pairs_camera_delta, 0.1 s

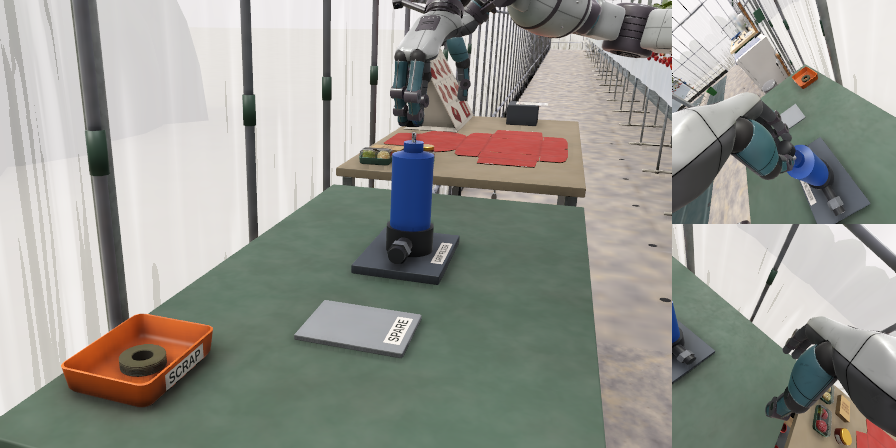R 211 -282 1350, 0 95 31, -99 -5 13, 94, tips 22 0 153, 30 115 155, 5 115 155. L 133 -188 1070, -1 95 30, 41 -27 87, 22, tips 21 -36 153, 34 -79 155, 8 -77 154. Base. Camera 1171, 1 -95 -31

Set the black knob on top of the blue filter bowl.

R: position x=+0 y=+0 z=-1 grip=+1 thumb thumb_x=+0 thumb_y=+0 thumb_z=+0 index index_x=+0 index_y=+0 index_z=+0 middle middle_x=+0 middle_y=+0 middle_z=+0 | L: position x=+3 y=+0 z=+2 rotation rx=-0.1 ry=-7.0 rz=-2.8 grip=-15 thumb thumb_x=+2 thumb_y=-21 thumb_z=-6 index index_x=-2 index_y=+15 index_z=-5 middle middle_x=+0 middle_y=+7 middle_z=-3 | base forward=+0 left=+0 turn_left=+0.0
